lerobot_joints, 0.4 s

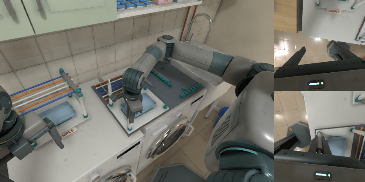R joints 86 9 -88 110 -94 92 43, 472 63 119, 0 0 -100, 85 -53 0, 17. L joints 115 67 -102 107 -78 98 -140, 532 435 265, 0 0 -100, 0 -100 0, 128. Torso joints 730. Base. Camera 232 421 736, 37 -61 -70, -81 -58 7
{"right_j1.pos": 86.3, "right_j2.pos": 9.3, "right_j3.pos": -88.4, "right_j4.pos": 110.3, "right_j5.pos": -93.6, "right_j6.pos": 92.0, "right_j7.pos": 42.9, "right_grip.pos": 14, "left_j1.pos": 114.8, "left_j2.pos": 66.9, "left_j3.pos": -101.5, "left_j4.pos": 106.8, "left_j5.pos": -77.6, "left_j6.pos": 98.0, "left_j7.pos": -140.2, "left_grip.pos": 100, "t1.pos": 729.6, "forward.pos": 0.0, "left.pos": 0.0, "turn_left.pos": 0.0}

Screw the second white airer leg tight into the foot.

{"right_j1.pos": 84.5, "right_j2.pos": 9.5, "right_j3.pos": -86.6, "right_j4.pos": 110.5, "right_j5.pos": -95.0, "right_j6.pos": 93.7, "right_j7.pos": 104.4, "right_grip.pos": 10, "left_j1.pos": 114.8, "left_j2.pos": 67.0, "left_j3.pos": -101.5, "left_j4.pos": 106.8, "left_j5.pos": -77.6, "left_j6.pos": 98.0, "left_j7.pos": -140.2, "left_grip.pos": 100, "t1.pos": 729.6, "forward.pos": 0.0, "left.pos": -0.1, "turn_left.pos": 0.0}
